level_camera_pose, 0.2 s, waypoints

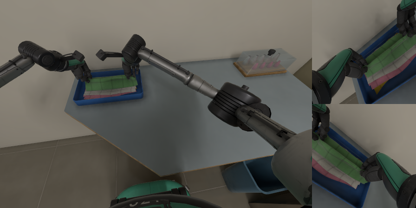R -125 400 470, -8 100 -1, -29 -1 96, 0, tips 17 43 123, 22 56 125, 5 48 126, -13 47 122, -28 49 110. L -308 399 438, 9 100 1, 2 1 -100, 0, tips 15 -43 122, 22 -56 126, 4 -56 125, -12 -49 122, -28 -51 109. Base. Head -9 46. Camera 472, 1 80 61, 100 -2 0
R469600367492600499471499596000t500500500i500500500m500500500r500500500l500500500 L423600360509600501502501400000t500500500i500500500m500500500r500500500l500500500 B500500500 E500500

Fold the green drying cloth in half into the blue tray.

R469603365492600499471499596000t501521490i499488496m500492495 L423602358509600501502500400000t502481491i498515494m501506497 E499500
